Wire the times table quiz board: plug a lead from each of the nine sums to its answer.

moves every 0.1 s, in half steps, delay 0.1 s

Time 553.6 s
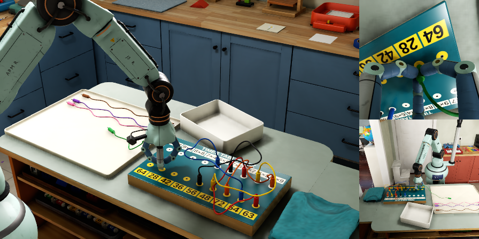C530 R484708545500600500501500600009t500490628i512504630m487505630e428579529

R501508502
R500512500
R500516500
R500518500t500511492
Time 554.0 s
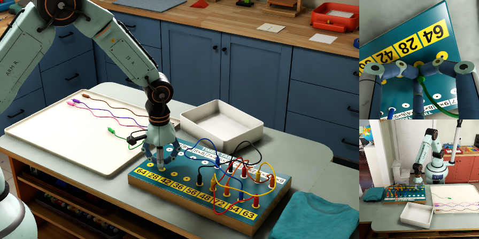C530 R484708545500600500501500600009t500490628i512504630m487505630e428580529

R500520500
R498522501
R499520503
R499520503
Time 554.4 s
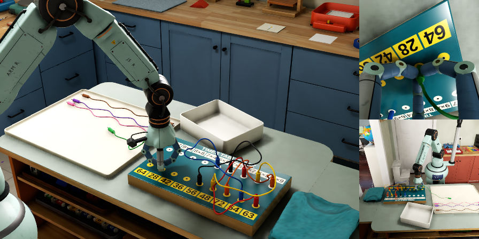C530 R484710545500600500501500600009t500489628i512504629m487505629e429580529

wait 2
R498510501
R498502501
R498498501
R498496501
